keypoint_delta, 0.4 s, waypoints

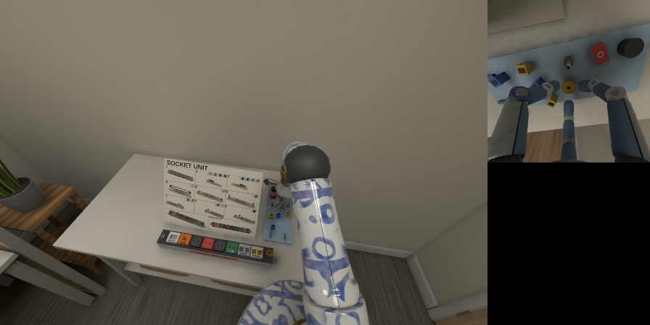R 184 765 534, 1 100 -1, 78 0 63, 34, tips 0 -25 146, 22 13 146, -21 12 146. Base. Camera 812, 0 69 73, 100 0 0

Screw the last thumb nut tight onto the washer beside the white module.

R501516501509500508489500492t500508500i496497500m505497500 B500500500
